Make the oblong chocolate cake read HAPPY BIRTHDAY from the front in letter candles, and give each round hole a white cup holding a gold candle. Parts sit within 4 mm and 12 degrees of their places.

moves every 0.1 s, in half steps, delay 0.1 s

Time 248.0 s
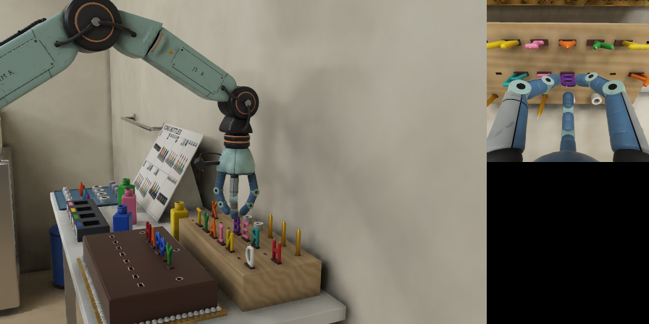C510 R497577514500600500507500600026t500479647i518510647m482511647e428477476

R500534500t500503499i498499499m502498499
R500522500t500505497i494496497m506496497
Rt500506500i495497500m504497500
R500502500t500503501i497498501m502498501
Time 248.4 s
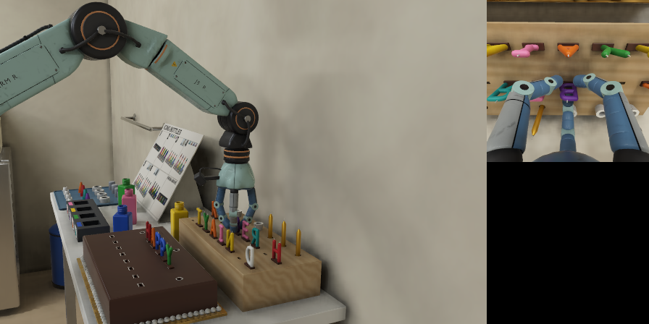C510 R497584514500600500507500600018t500483646i515509646m486508646e430480477

Rt500502501m501499501
Rt500502500i499499500m499500500
Rt500504498i496498498m504498498
Rt500504498i495497497m505497497
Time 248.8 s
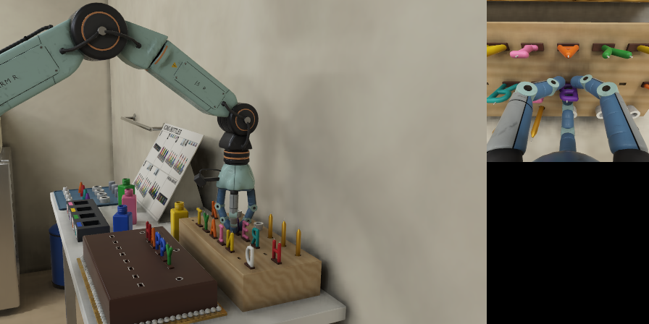C510 R497585514500600500507500600012t500487647i512507647m488507646e430480477

R500494500t500504498i495497497m506497497
R500486500m505497498
R500476500
R500466500
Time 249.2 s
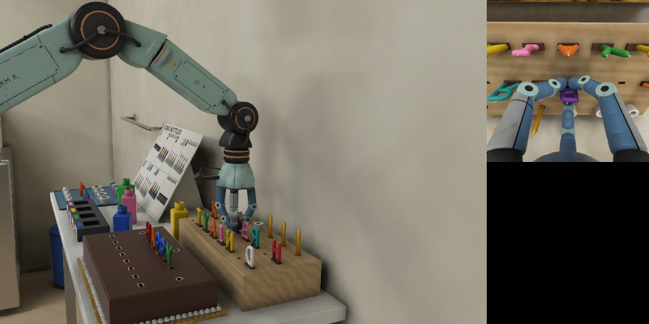C510 R497583514500600500507500600007t500489645i509504645m489507646e430480477

R500454500
R496444499
R478436501
R454436500
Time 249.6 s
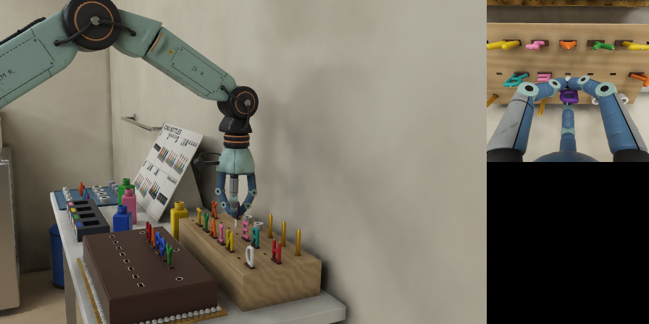C510 R496574514500600500507500600006t500489645i509504645m489507646e427475476

R424450498500500498500
R402468497
R394486496
R392496496
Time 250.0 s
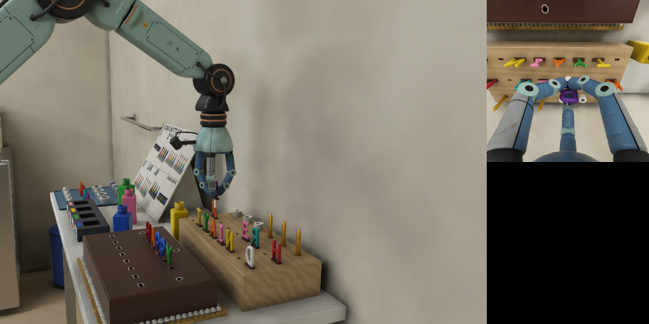C510 R481563513501600501507499600006t500489645i509504645m489507646e414461472

R389506497
R389510497
R394516496500500500500
R394522496
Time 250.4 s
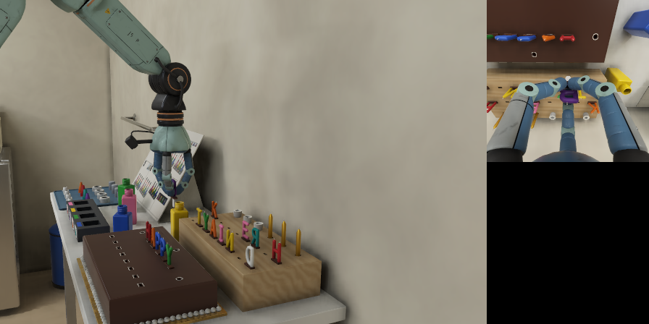C510 R457564513502600501507499600006t500489645i509504644m489507646e400451469

R396528496
R402534497
R413538498500500500500
R432538499
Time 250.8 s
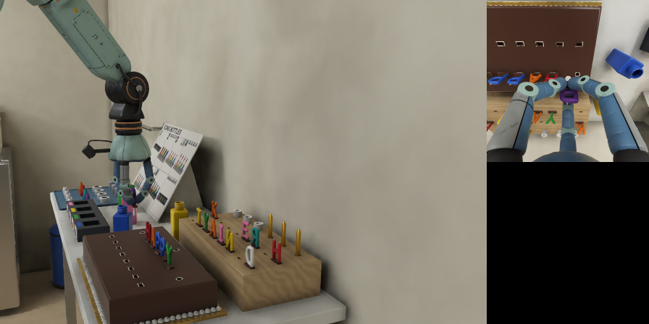C510 R434570512502600501507499600006t500489645i509504644m489507646e390446467

R458534498
R480530497
R494516499
R498504500
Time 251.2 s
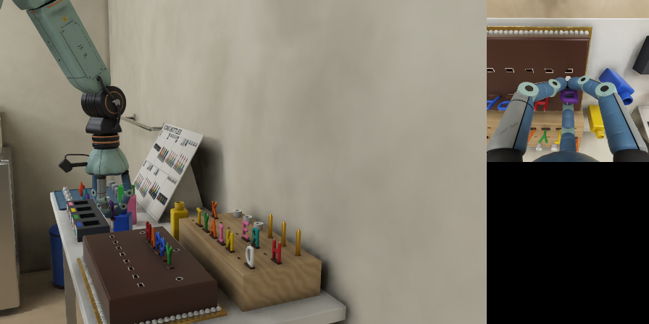C510 R424577512503600501507499600006t500489645i509504644m489507646e389447469

hold
R500500500
R500502500
R500514500
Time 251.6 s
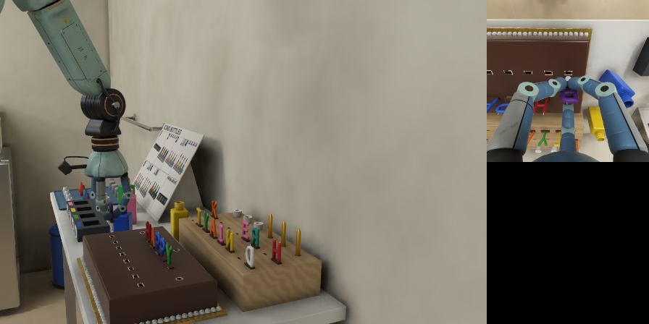C510 R424578512502600501507499600006t500489645i509504644m489507646e389447469

R498524500
R500522500
R504514503
R504510501
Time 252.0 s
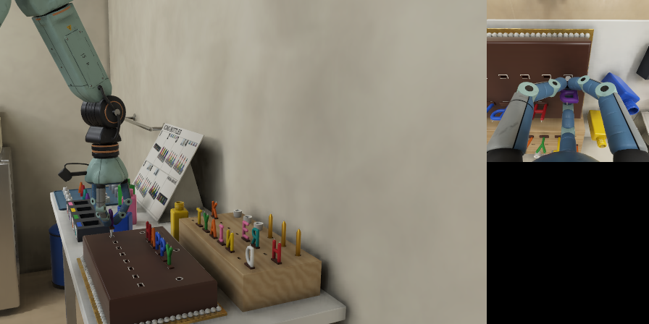C510 R424582512502600501507499600006t500489645i509504644m489507646e391448472

R500508500
R498506500
hold
hold
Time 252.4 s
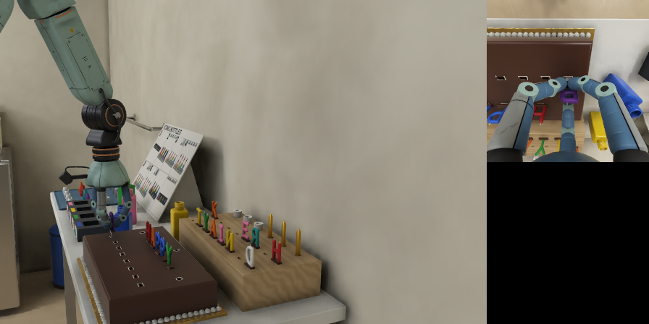C510 R424584512502600501507499600006t500489645i509504644m489507646e392449473

hold
R500510500
R500520500
R500520500
R500516500t500502499m504497498
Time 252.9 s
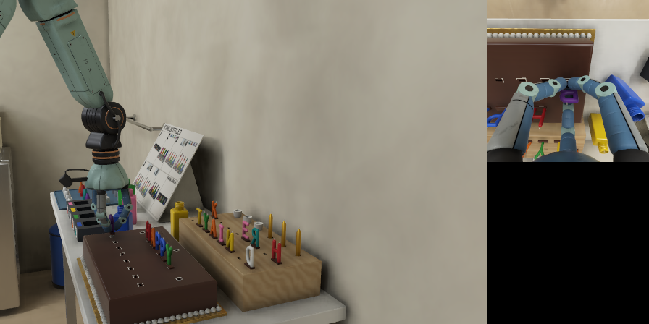C510 R424586512502600501507499600006t500489645i509504644m489507646e394450474

Rt500501500i499500500m501499500
Rt500499500i501501500m499501500
Rt500496500i503502500m497502500
Rt500494500i505503500m495503500
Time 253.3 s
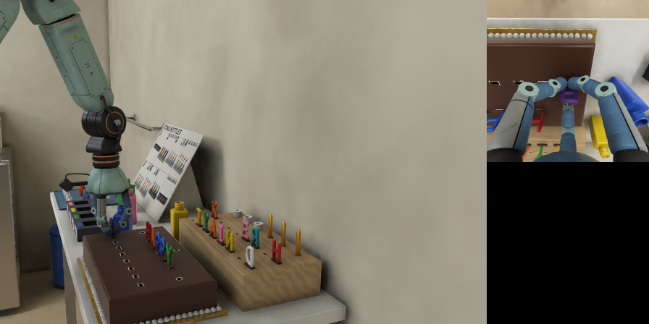C510 R424588512502600501507499600006t500489646i509504644m489507646e394451475

Rt500490501i508505502m492504501
Rt500493501i507505502m494503501
Rm497501501
R502498500
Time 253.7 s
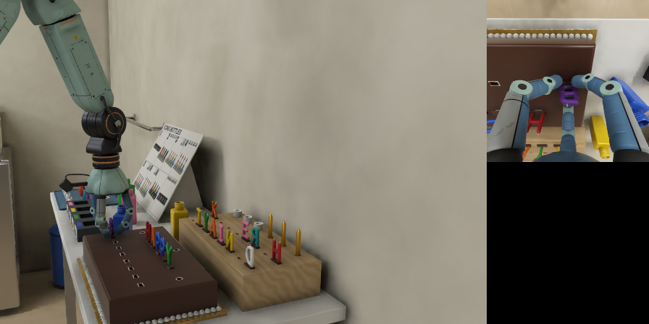C510 R424588512502600501507499600022t500481646i515508646m482511647e395451476

R502486500i501502501m500499500
R500472500
R498454500
R504440501i501500500
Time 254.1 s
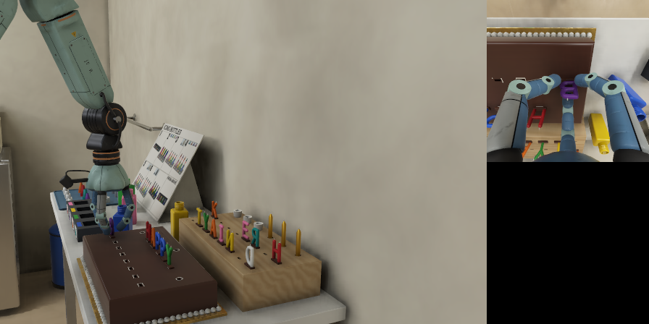C510 R424585512502600501507499600026t500480646i518510647m481511647e393450474

R525440495
R548448488
R573460484
R587474481
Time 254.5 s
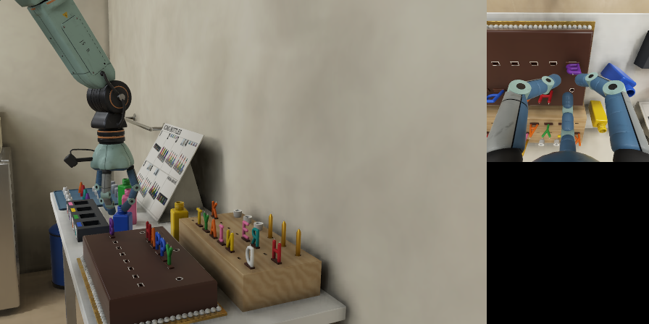C510 R429572511502600501507499600026t500480646i518510647m481510647e389446466

R593484480
R593490480
R595494480500500500500
R596496479
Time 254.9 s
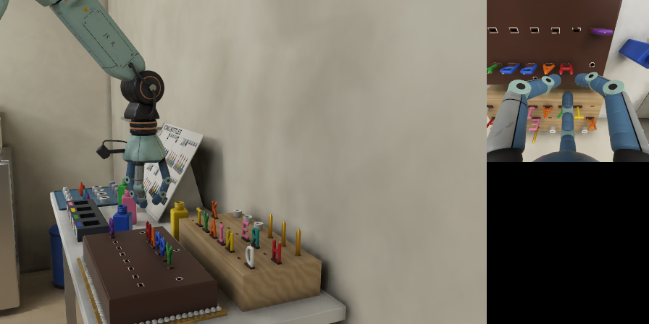C510 R449568506502600501507499600026t500480646i518510647m481510647e396448465

R594500478498500500500
R594504478
R593508480500500500500
R587510481500500500500
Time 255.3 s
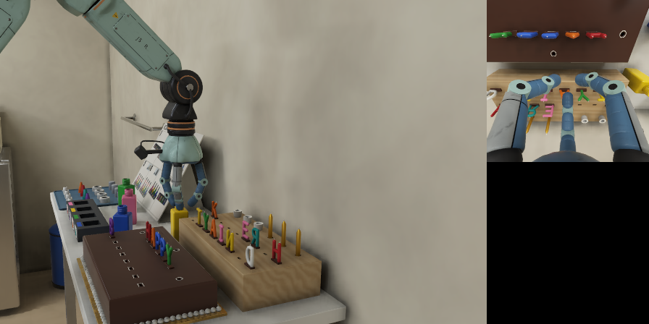C510 R470567501501600500507500600026t500480646i518510647m481510647e408455466

R575514484
R560516488
R540518491500500500500
R521518495
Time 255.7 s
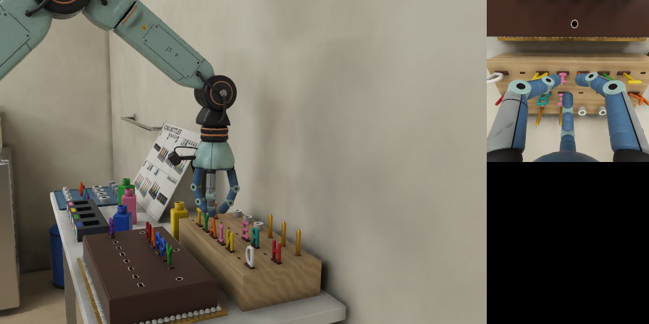C510 R486570498500600500507500600026t500480646i518510647m481510647e419463467

R508510497
hold
R500500500
hold
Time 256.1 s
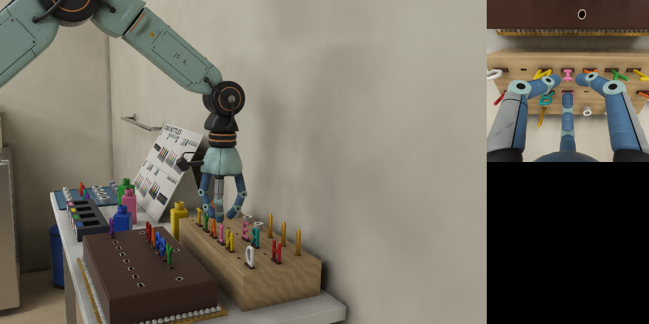C510 R489573497500600500507500600026t500480646i518510647m481510647e421465467

R500504500
R500514500
R502526502
R500532502
